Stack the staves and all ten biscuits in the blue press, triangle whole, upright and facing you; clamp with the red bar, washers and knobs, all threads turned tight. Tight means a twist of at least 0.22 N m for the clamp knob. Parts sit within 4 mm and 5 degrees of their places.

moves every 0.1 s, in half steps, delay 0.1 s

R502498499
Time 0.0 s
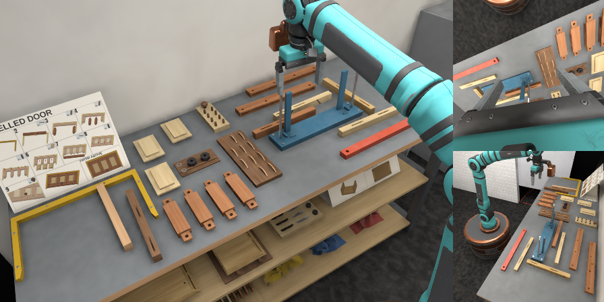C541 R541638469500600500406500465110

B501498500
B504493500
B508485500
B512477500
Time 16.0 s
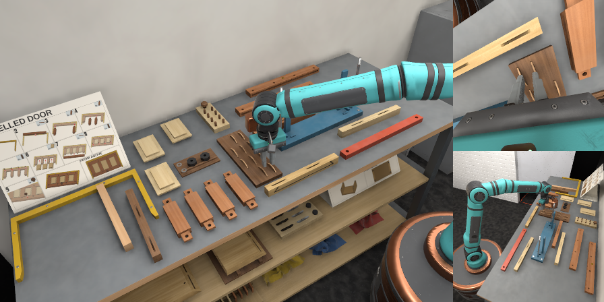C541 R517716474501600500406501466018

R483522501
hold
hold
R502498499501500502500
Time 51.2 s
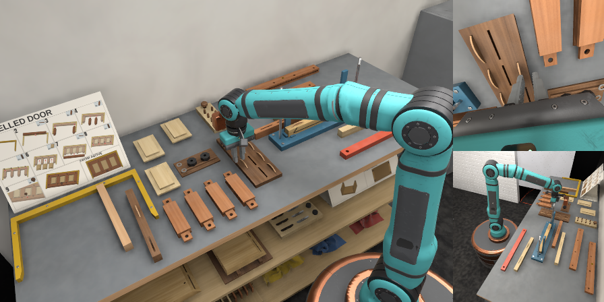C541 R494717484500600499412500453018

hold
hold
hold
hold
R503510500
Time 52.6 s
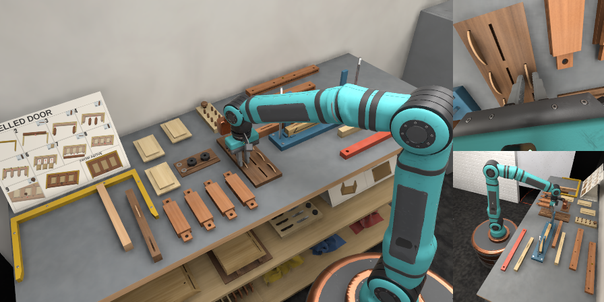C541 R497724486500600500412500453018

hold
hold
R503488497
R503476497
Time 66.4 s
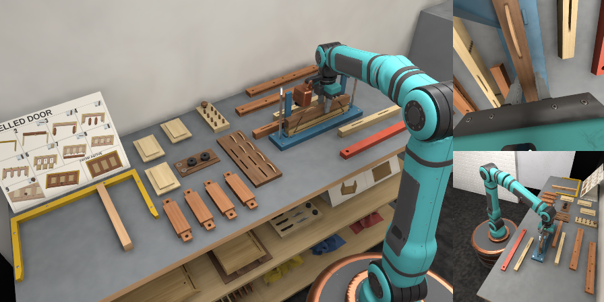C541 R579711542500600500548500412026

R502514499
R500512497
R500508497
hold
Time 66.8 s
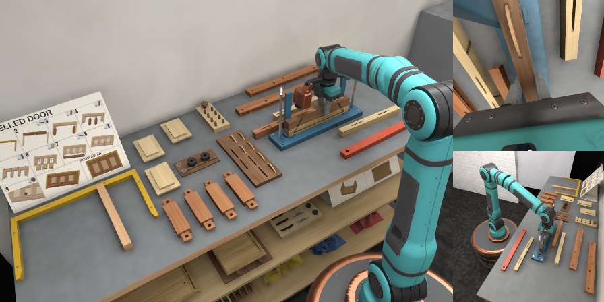C541 R579713542500600500548500412026

hold
hold
R499500498500500500514
hold
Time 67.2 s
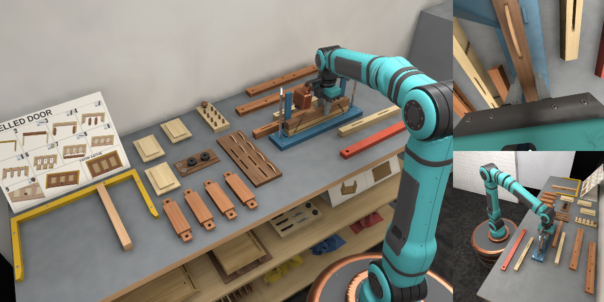C541 R579714542500600500548500412026

hold
hold
R502490499
R502470499
R502440499
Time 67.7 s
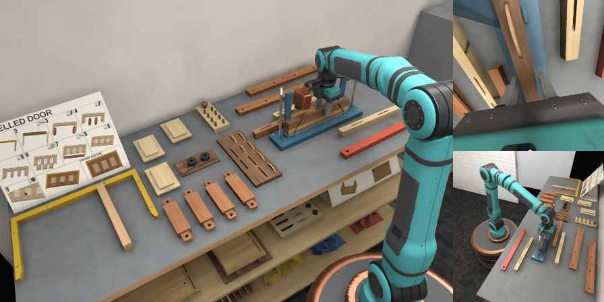C541 R579714542500600500548500412040

R500400497
R497370497500496500500
R493348501500482500500
R477346506500464500500
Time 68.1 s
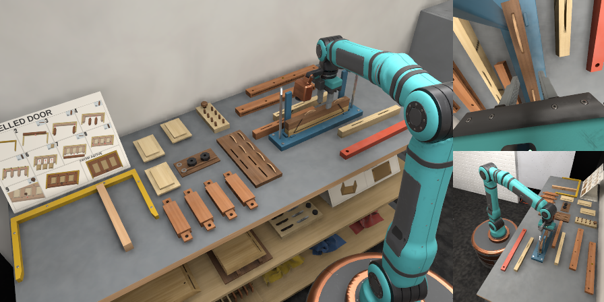C541 R579702542500600500548500412040

R447366515500448500500
R414398519499436498500
R385438512499428498500
R367470499499424498500
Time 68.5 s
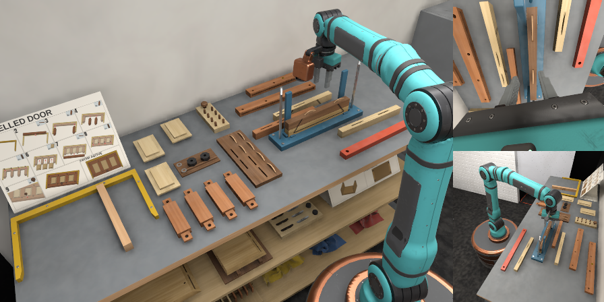C541 R573680544500600500566500425040

R358488482500420500500
R358494472500418500500
R360498466500418503500
R362498461500418503500
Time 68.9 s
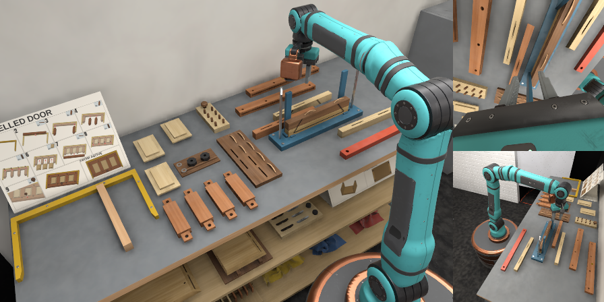C541 R552677543501600500591499459040

R362498456500420503500
R362500453500420500500
R358504451500422500500
R357512450500426500478
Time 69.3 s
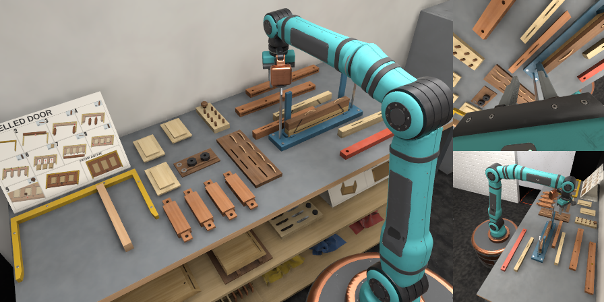C541 R531677537500600500600500502040

R356528448498432501500
R359548448498444501500
R367576452498462501500
R382602458500478503500
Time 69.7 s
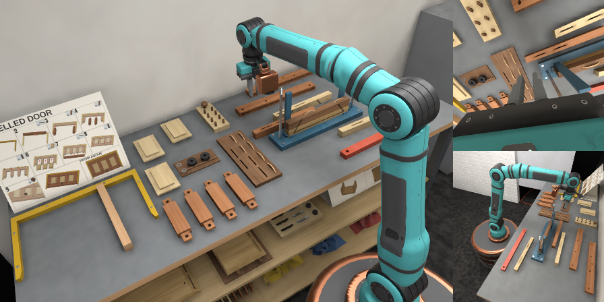C541 R508680529501600500592499539018

R405626464
R430642472
R456646482
R475636489
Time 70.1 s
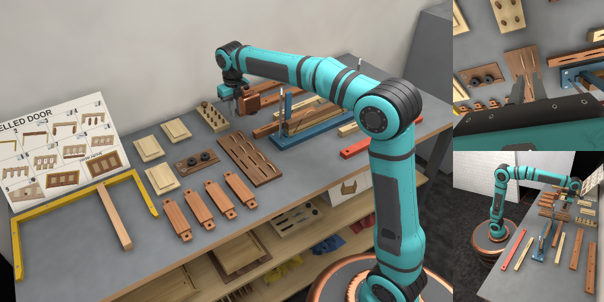C541 R491698523500600500588500548018

R489612493
R497578497500500500500
R500544497
R502520499
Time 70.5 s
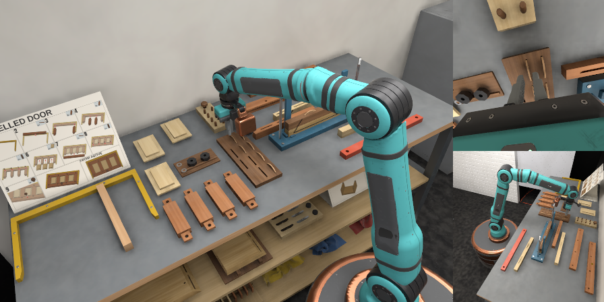C541 R488717522500600500588500547018

hold
hold
hold
hold
hold
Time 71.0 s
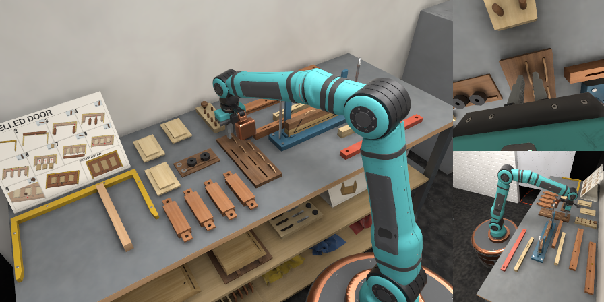C541 R488720522500600500588500547018

hold
R506496501
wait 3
R502498499
hold
hold
R502508499
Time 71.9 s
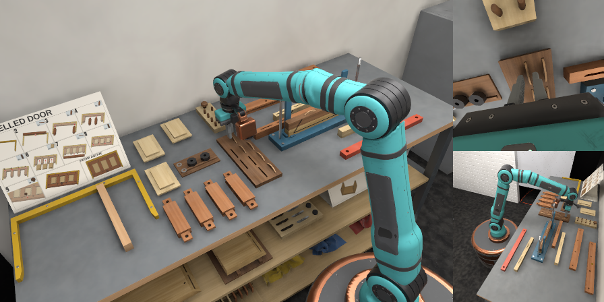C541 R488720522500600500588500547018

R502518499
R500522497
R500520497
hold
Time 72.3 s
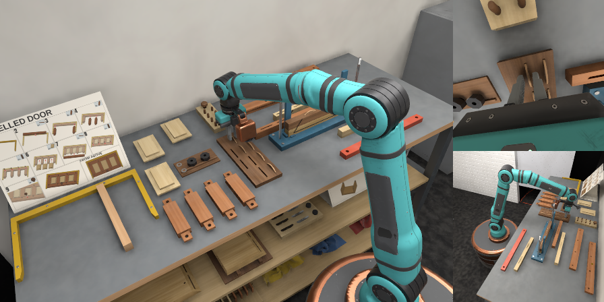C541 R488723522500600500588500547018

hold
hold
R503496500500500500482
hold
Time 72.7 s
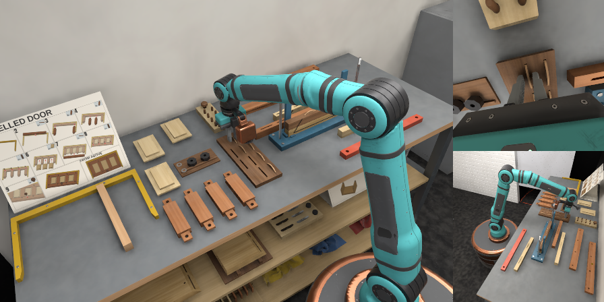C541 R488724522500600500588500547017

hold
hold
R503496497
R503482497
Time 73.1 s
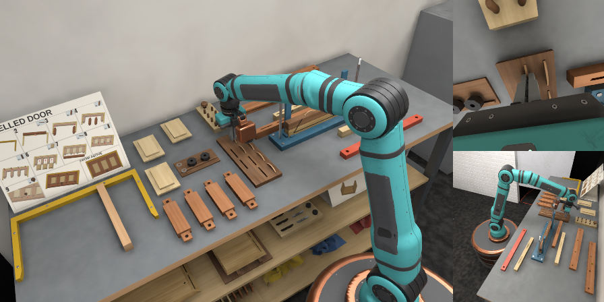C541 R488724522501600500588500547003

R504466499
R514444507501510502500
R526430515501522502500
R544434528500534500500
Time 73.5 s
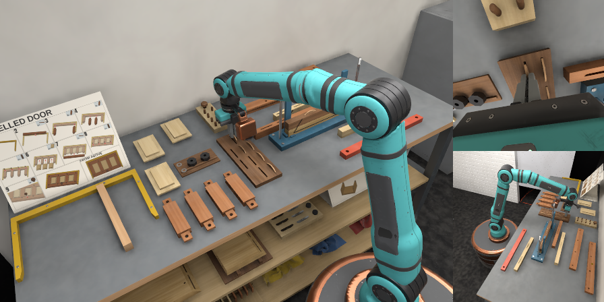C541 R489719522500600500589500546003

R558446538500542500500
R566462542500548500500
R567474543500550500500
R566482542500552500500
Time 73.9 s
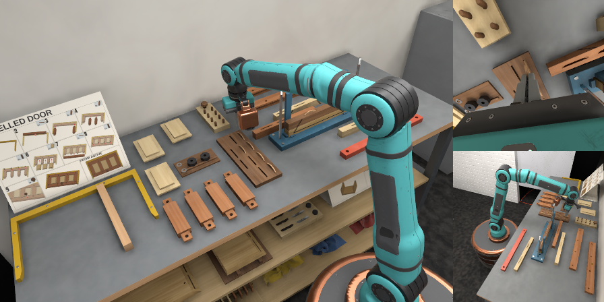C541 R497711528500600500597500525003

R563488541500552500500
R560492538500552500500
R560492538500552500500
R559494537500552500500
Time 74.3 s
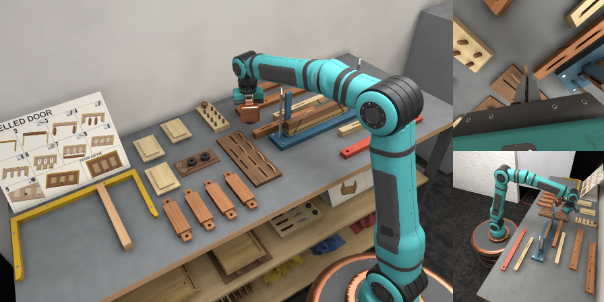C541 R506710534500600499600500497003

R558496538502552499500
R556498537502552499500
R556498537502552499500
R558498535500552500500
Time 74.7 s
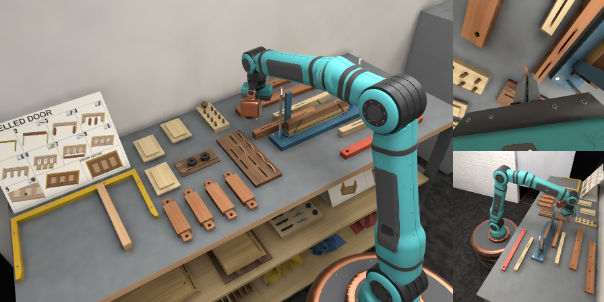C541 R515709540500600500595500469003

R559498537500554500500
R560500538500554500500
R562502540502552499500
R563504541502552499500
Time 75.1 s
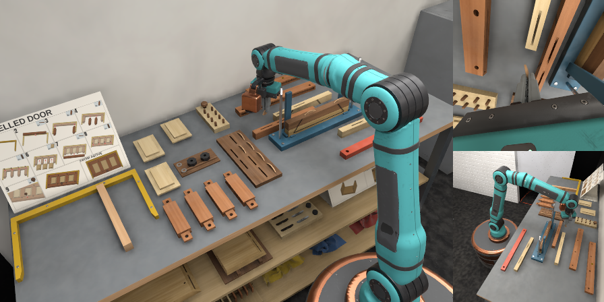C541 R524710546500600499582500443003

R566506542502550499500
R568512545501550502500
R570518543501548502500
R559526537501540502500
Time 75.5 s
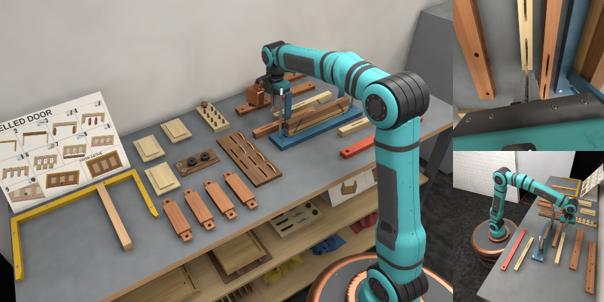C541 R534711553500600500563500423003

R544530528500530500500
R526524515502518499500
R514514507
hold
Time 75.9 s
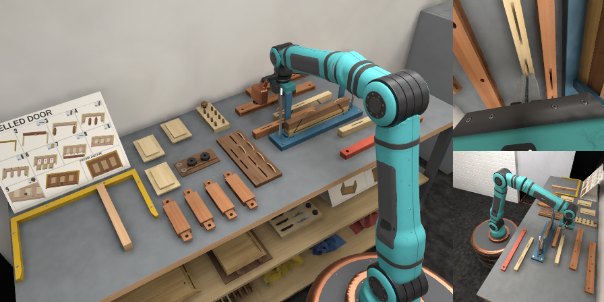C541 R540716558500600500550500413003

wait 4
R499498498
hold
hold
R500506497
R500514497
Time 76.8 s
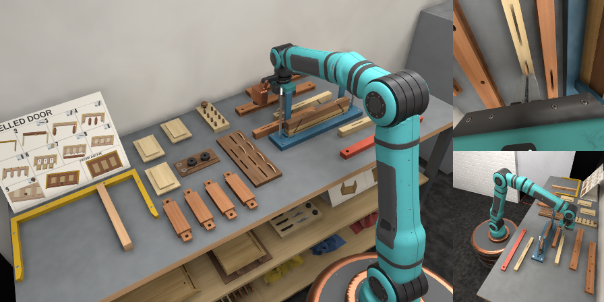C541 R540716558500600500549500413003

R500522497498500501500
R502524499
R502518499
R502510499
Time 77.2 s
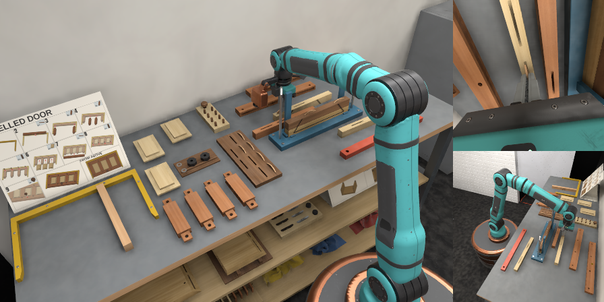C541 R540719558500600500549500413003

hold
hold
hold
R502498499500500500515
hold
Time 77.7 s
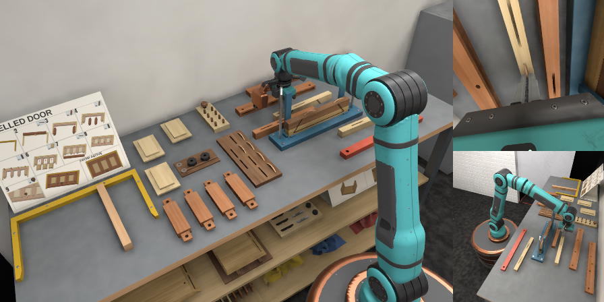C541 R541721558500600500549500413003

hold
hold
R496488501
R491474508500496500500
R469460513500482500500
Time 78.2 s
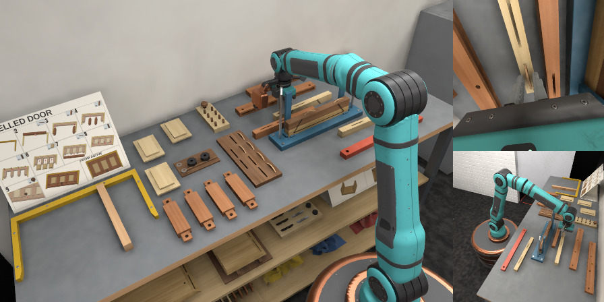C541 R541721558500600500549500413018

R436452517500460500500
R407456504500438500500
R393466480500420500500
R394478453500410500500
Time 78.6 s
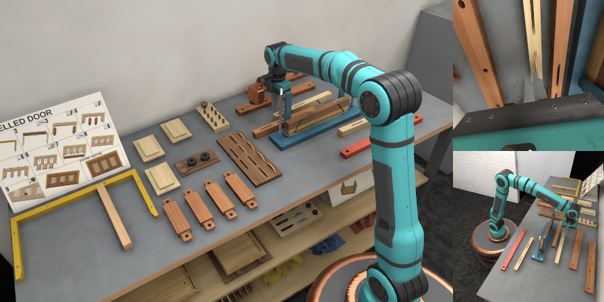C541 R533714560500600499563500422018

R405484433500406500500
R416492421500404500500
R423498416500404500500
R424504412500404500500
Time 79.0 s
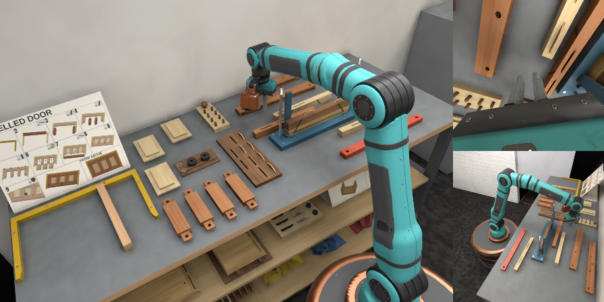C541 R517712552501600500592499461018

R425506406498404501500
R427514405498408501500
R425522404498414501500
R435532416498428501500
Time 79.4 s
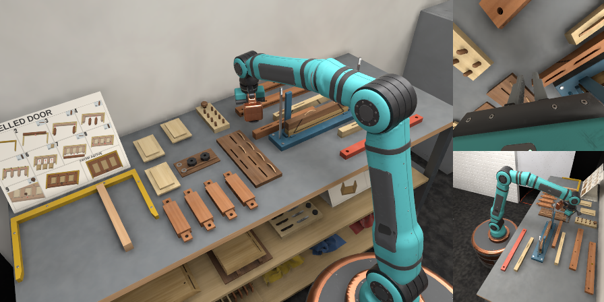C541 R505713538501600500599499512018

R450538437500446500500
R471534459500466500500
R486522480
hold
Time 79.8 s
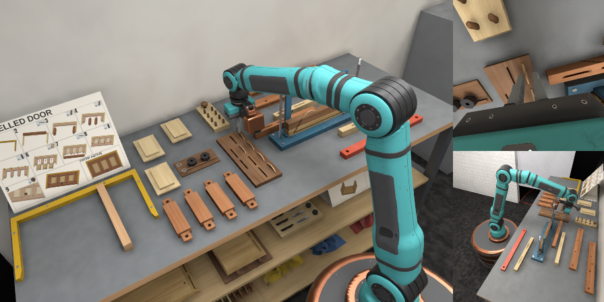C541 R496719527501600500589499545018

hold
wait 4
R504496499
hold
hold
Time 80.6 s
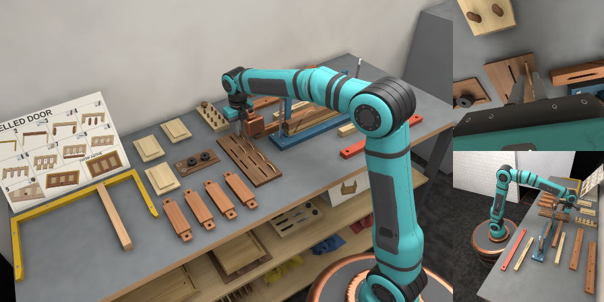C541 R496720526501600500588499547018

R502508499
R502518499
R502524499500498503500
R502518499
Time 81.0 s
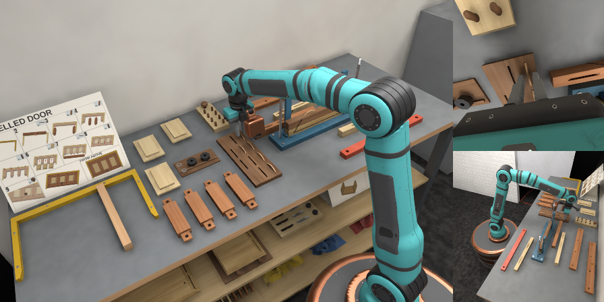C541 R496722526501600500588499547018

R504510499
R503504497500500500500
hold
R502498499
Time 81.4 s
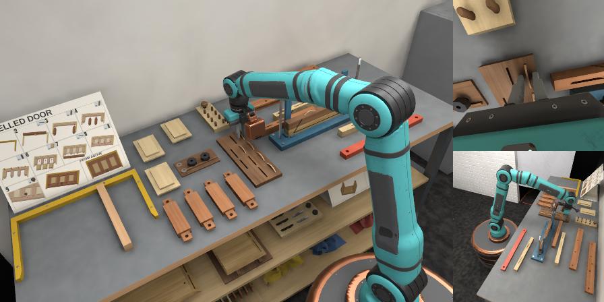C541 R496724526500600500588500548018

hold
R503496500500500500482
hold
hold
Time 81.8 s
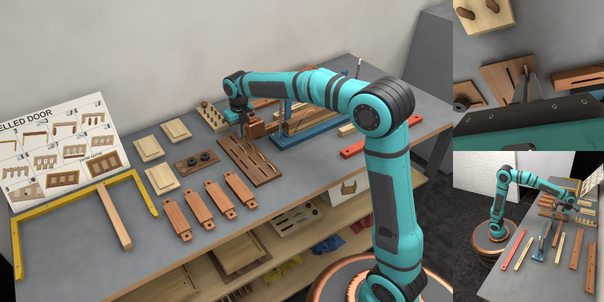C541 R496724526500600500588500548003

R502498499
R502494499
R502482499
R504464502500502500500
R516440510500510500500
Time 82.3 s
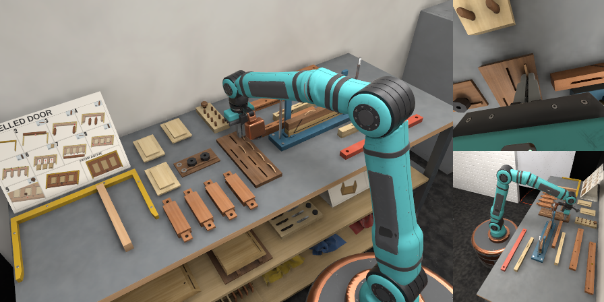C541 R496724526500600500588500548003

R529426523500520500500
R549428540501532502500
R565442553500542500500
R574460561500548500500
